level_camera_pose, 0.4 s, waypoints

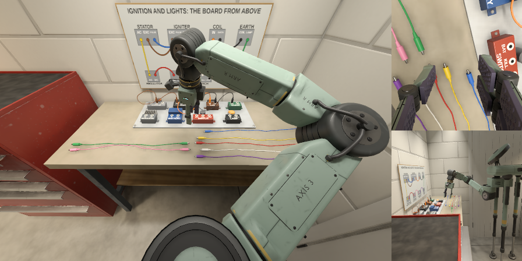R -17 311 424, 0 98 21, 29 -20 94, 50. Base. Head 0 43. Camera 442, 0 68 73, 100 0 0
R496578356500598521529480594050 B500500500 E500500

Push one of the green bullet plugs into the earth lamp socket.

R484593346500600500501500600050
